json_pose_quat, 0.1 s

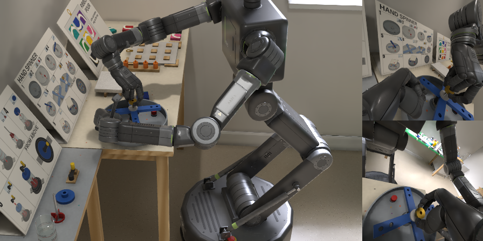R 457 55 124, 0 0 -100, -72 70 0, 22, tips 15 27 124, 24 64 126, 7 64 125, -10 42 58, -22 41 53. L 520 115 104, -56 -66 -50, -76 64 0, 0, tips 21 -44 81, 17 -48 124, 6 -44 74, -10 -41 66, -22 -39 60. Base. Camera 570 1677 1162, -15 -81 -57, -98 18 0
{"right": {"position": [0.457, 0.055, 0.124], "rotation": [0.001, -0.390, 0.921, -0.001], "gripper": 0.022, "thumb": [0.015, 0.027, 0.124], "index": [0.024, 0.064, 0.126], "middle": [0.007, 0.064, 0.125], "ring": [-0.010, 0.042, 0.058], "little": [-0.022, 0.041, 0.053]}, "left": {"position": [0.520, 0.115, 0.104], "rotation": [0.452, 0.364, -0.786, 0.212], "gripper": 0.000, "thumb": [0.021, -0.044, 0.081], "index": [0.017, -0.048, 0.124], "middle": [0.006, -0.044, 0.074], "ring": [-0.010, -0.041, 0.066], "little": [-0.022, -0.039, 0.060]}, "base": [0.000, 0.000, 0.000]}

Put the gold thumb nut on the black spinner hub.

{"right": {"gripper": 0.008, "thumb": [0.016, 0.033, 0.123], "index": [0.023, 0.059, 0.125], "middle": [0.006, 0.062, 0.125], "ring": [-0.010, 0.043, 0.058], "little": [-0.021, 0.042, 0.052]}, "left": {"thumb": [0.021, -0.044, 0.080], "ring": [-0.010, -0.040, 0.067]}}
